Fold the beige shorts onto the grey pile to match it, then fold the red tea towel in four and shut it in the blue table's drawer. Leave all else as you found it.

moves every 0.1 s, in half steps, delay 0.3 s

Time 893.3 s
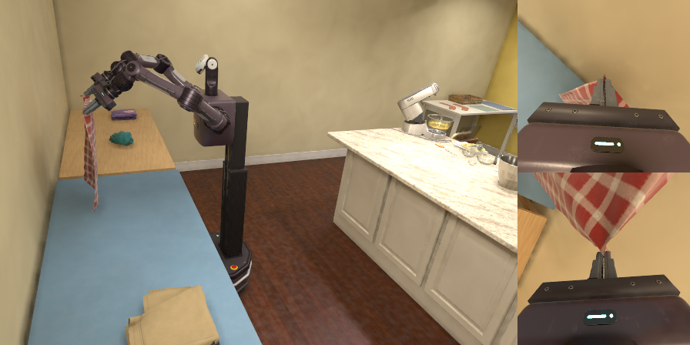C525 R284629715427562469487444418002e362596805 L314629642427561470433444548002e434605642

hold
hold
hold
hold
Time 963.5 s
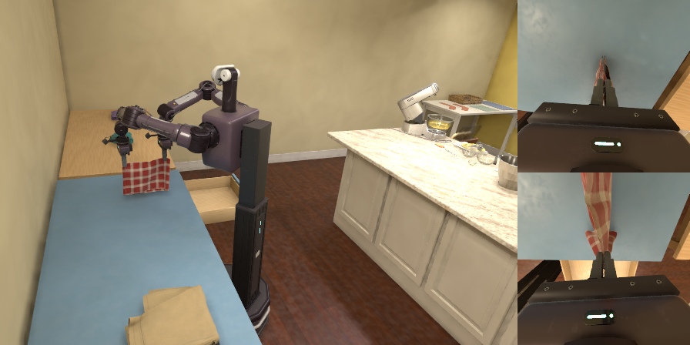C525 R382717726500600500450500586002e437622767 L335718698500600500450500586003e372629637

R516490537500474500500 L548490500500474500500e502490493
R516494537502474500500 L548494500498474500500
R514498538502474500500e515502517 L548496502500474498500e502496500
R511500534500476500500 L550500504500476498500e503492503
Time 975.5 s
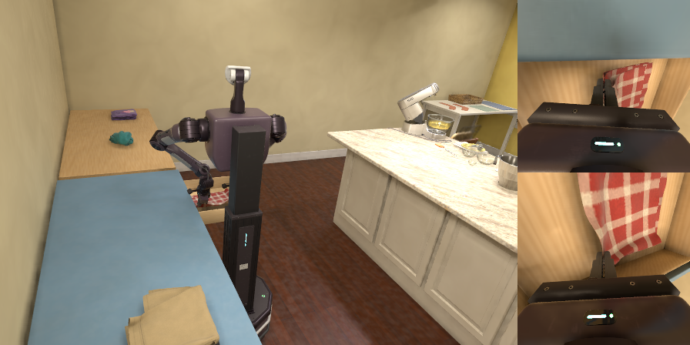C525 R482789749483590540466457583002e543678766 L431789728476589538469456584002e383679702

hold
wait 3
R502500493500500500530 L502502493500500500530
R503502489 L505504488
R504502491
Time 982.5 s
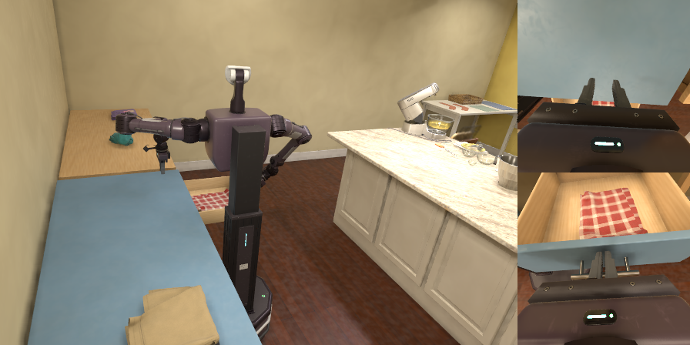C525 R499780769424557469461500592004e578673753 L378736722500600500462500592032e355644656

R458498480
R451498477
R447498476
R444498475
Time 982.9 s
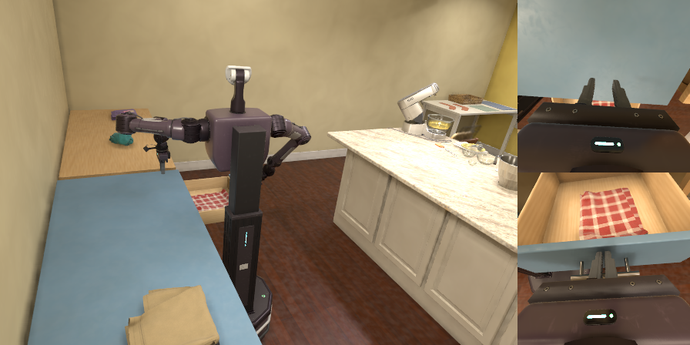C525 R493780766425558469462500592004e577674753 L378736722500600500462500592032e355644656

R442498473
R439498472
R440498474
R442498473e468512512
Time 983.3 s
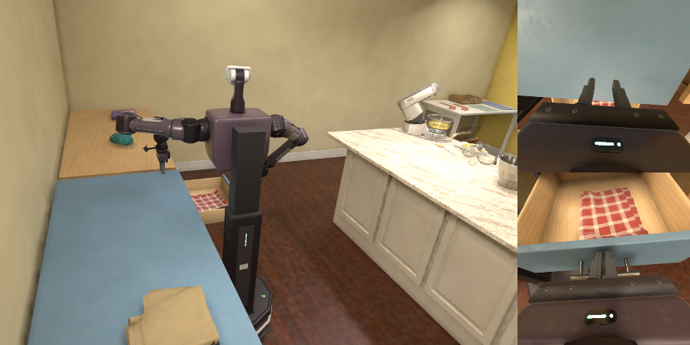C525 R482780762425558469461500592004e574677754 L378736722500600500462500592032e355644656

R442498473e468514510
R442498473
R442498473
R442498473
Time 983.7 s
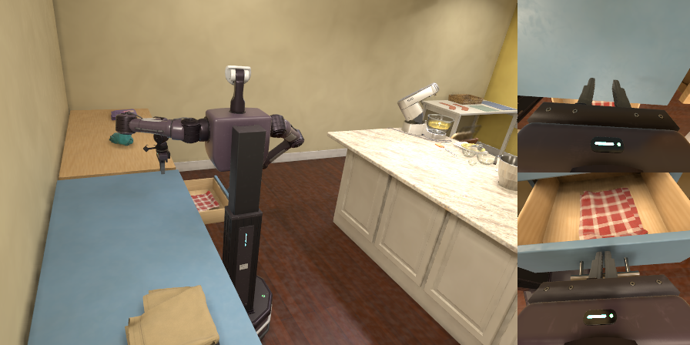C525 R469780756425558469461500592004e568680756 L378736722500600500462500592032e355644656

R442498473
R442498473
R442498473
R442498473
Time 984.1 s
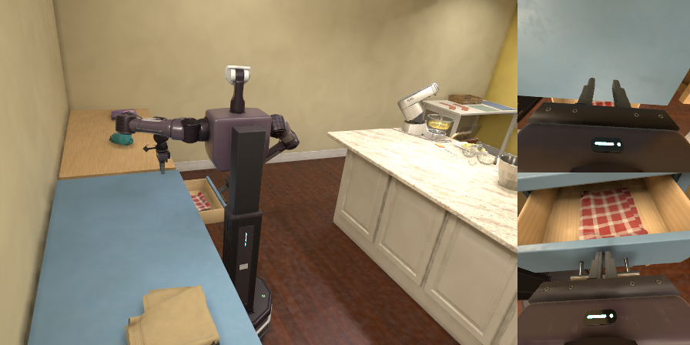C525 R455780751425558469461500592004e562685757 L378736722500600500462500592032e355644656

R442498473e455516503
R444498475e453514503
R447498476
R449498478
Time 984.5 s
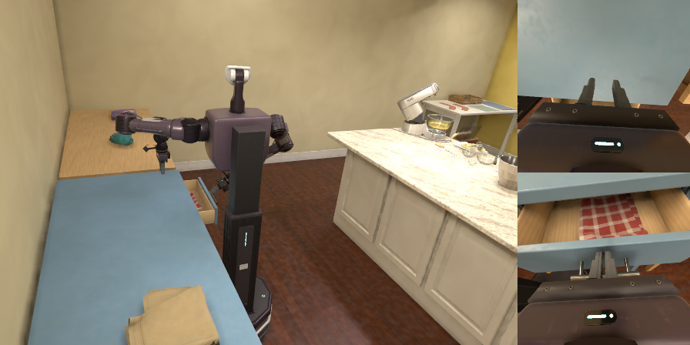C525 R442780745424558469461500592004e554689757 L378736722500600500462500592032e355644656

R453498479
R458498480
R463498483
R467498484
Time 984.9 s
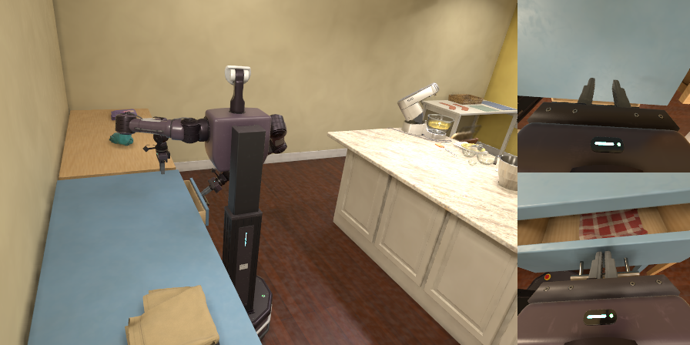C525 R430780740425558469461500592004e544692757 L378736722500600500462500592032e355644656

R474498486
R479498489
R483498490
R486498493
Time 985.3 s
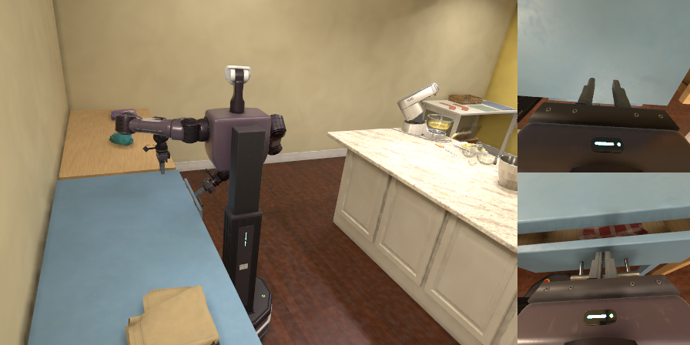C525 R422780737425558469461500592004e538695755 L378736722500600500462500592032e355644656

R490498494
R495498495
hold
hold
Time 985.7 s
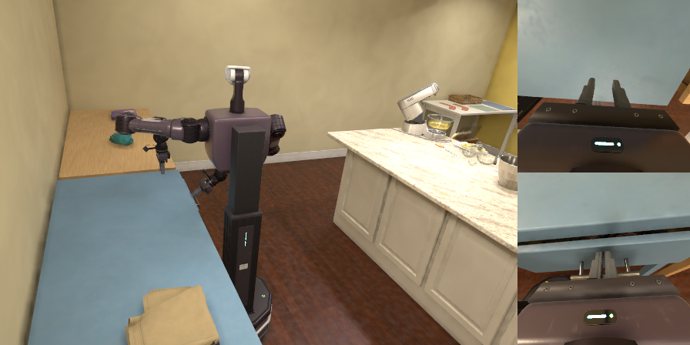C525 R418780735425558469461500592004e534696755 L378736722500600500462500592032e355644656

hold
R500498498
R495498495
R490498494
R490498494
R490498494
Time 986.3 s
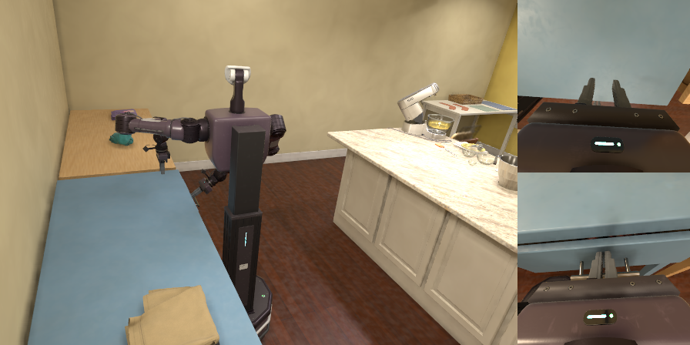C525 R418780735425558469461500592004e533696754 L378736722500600500462500592032e355644656

R490498494
R490498494
R490498494
R490498494
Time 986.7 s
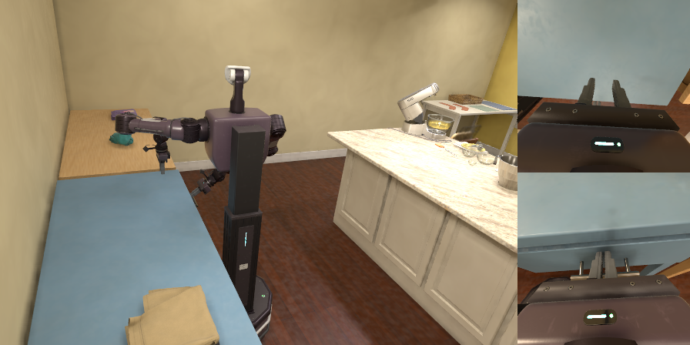C525 R415780734425558469461500592004e531697754 L378736722500600500462500592032e355644656

R490498494
R492498494
R493498496
R493498496
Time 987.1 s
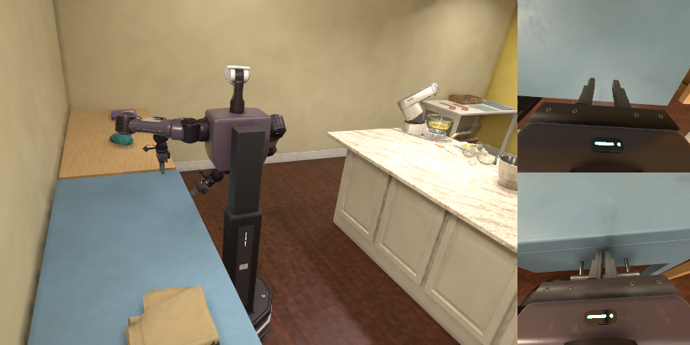C525 R413780733425558469461500592004e529697753 L378736722500600500461500592032e355644656

R490498494e484498500
R488498493
R502498500
hold
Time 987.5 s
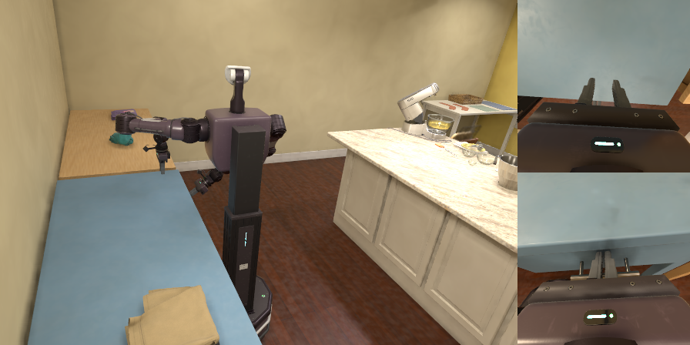C525 R412780732425558469461500592004e528698753 L378736722500600500462500592032e355644656

hold
R501500498
hold
hold
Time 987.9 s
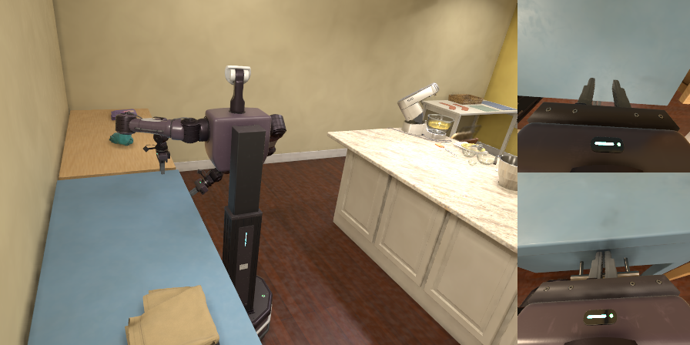C525 R412779732425557468461500592004e528697753 L378736722500600500461500592032e355644656

R517488504500500498540 L509492504500500500540
R538474511501500498540 L518486508500500500540
R555464523503500495540 L526480512500500500540
R565456527504500491540 L531476515500500500540e502486526
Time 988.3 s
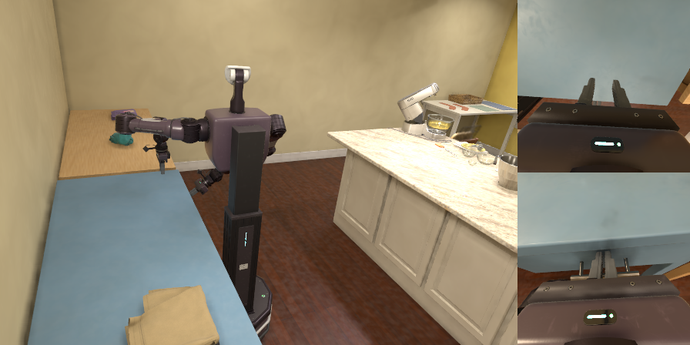C525 R412779732424557469461500592004e528697753 L378736722500600500461500592032e355644656

R559454531508500482540 L528478514500500500540e502482524
R551454531510498475540 L521480511500500502540e504482526
R547452531511498470540 L521482509500500500540e504480524
R550448535513500470540 L521482509500500500538e504478524
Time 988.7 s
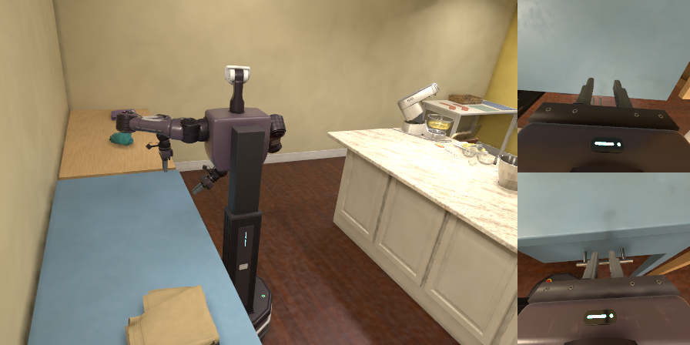C525 R422772737427561470462500592025e539691758 L383732725500600500461500592044e355642660

R554446534513500470540 L523482511e507474529
R556446535513500468527 L523482511e509470529
R554444536513500468500 L523480511
R552446534513500470500 L523480511
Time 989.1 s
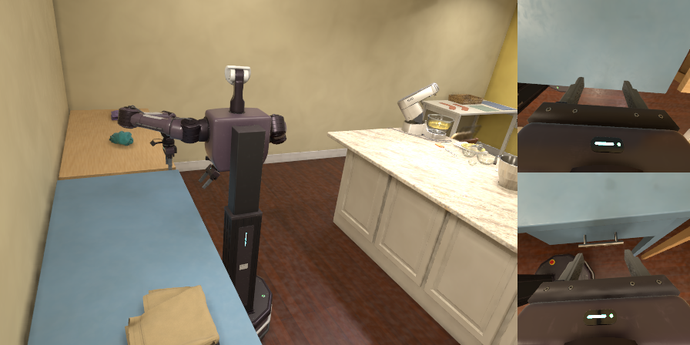C525 R433761744442578476461500592083e544679765 L387728728500600500461500592072e356638665

R539458525508500475500 L517486508
R527474516506500484500 L512492505e506486517
R514488507 L506494500
R504496501501500498500 L504496499
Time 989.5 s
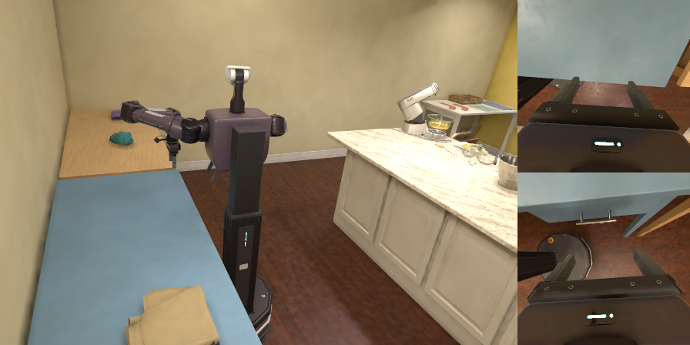C525 R445749752461591484462499592110e544667770 L392724730499600500461499592097e358633669

R502498500500500498500
hold
hold
hold
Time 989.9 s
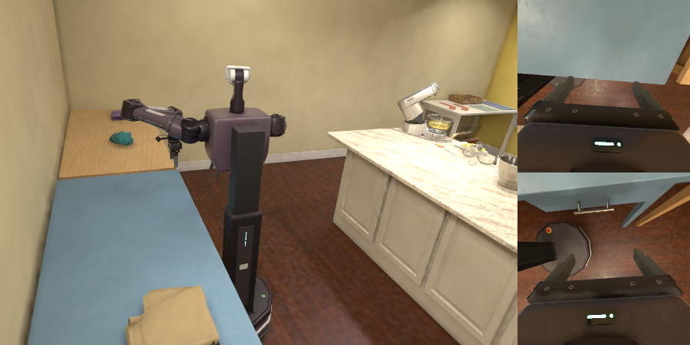C525 R448746754468594487462500592110e543664771 L393723731500600500461500592110e358631671

hold
R503500497 L504498499
hold
hold
hold
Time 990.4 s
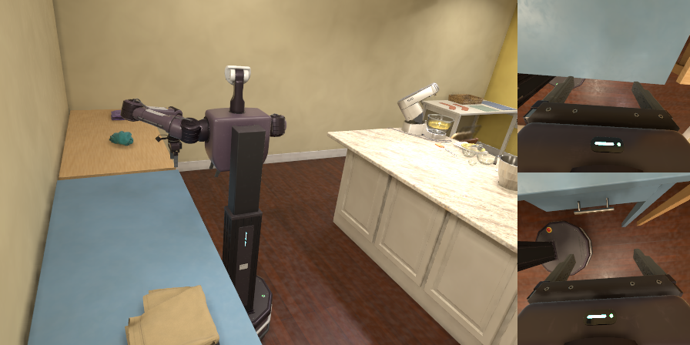C525 R448746755468594487462500592110e542664771 L393723731500600500461500592110e358631671

hold
hold
hold
hold
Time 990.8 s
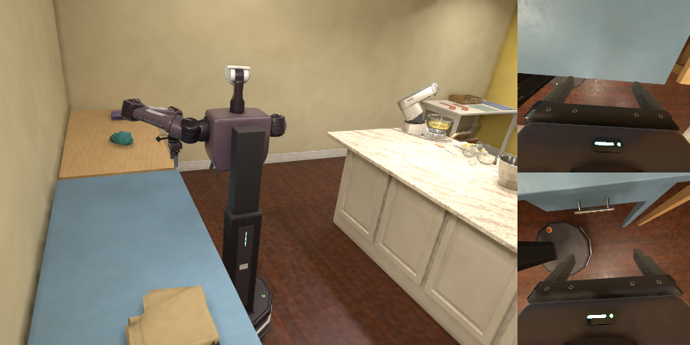C525 R449746754468594487462500592110e542664771 L394723731500600500461500592110e358631671

hold
hold
hold
hold
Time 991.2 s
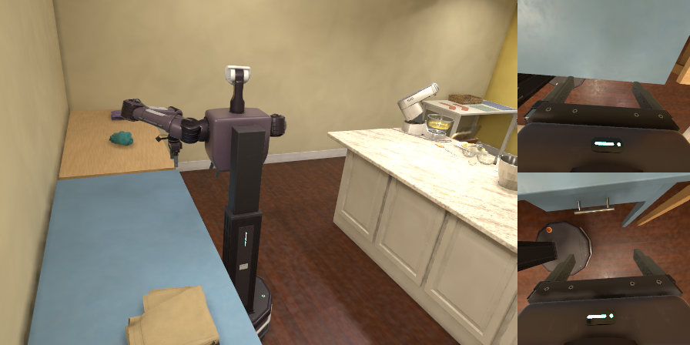C525 R449746754468594487462500592110e542664771 L394723731500600500461500592110e358631671

done
